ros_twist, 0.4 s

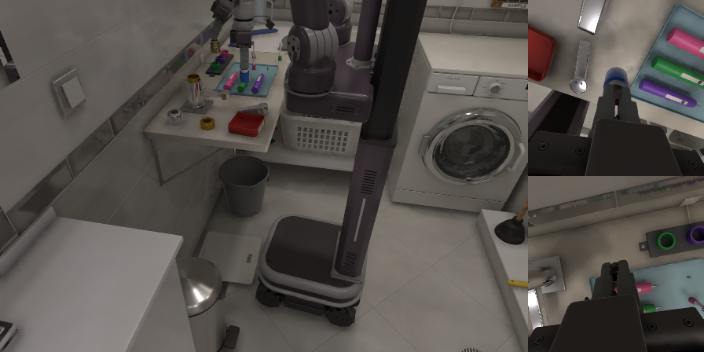R 505 -212 1055, 48 4 -88, 9 -100 0, 9. L 336 -78 1009, 1 0 -100, 31 -95 0, 9. Base. Camera -89 1100 1491, 23 -76 -62, -96 -29 1

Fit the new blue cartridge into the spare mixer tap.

right_twist: {linear: {x: 0.001, y: 0.000, z: 0.000}, angular: {x: 0.00, y: 0.00, z: 0.00}}
right_gripper: {position: 0.000}
left_twist: {linear: {x: 0.171, y: 0.090, z: 0.085}, angular: {x: -0.01, y: 0.00, z: -0.28}}
left_gripper: {position: 0.000}
cmd_vel: {linear: {x: 0.000, y: 0.000}, angular: {z: 0.000}}
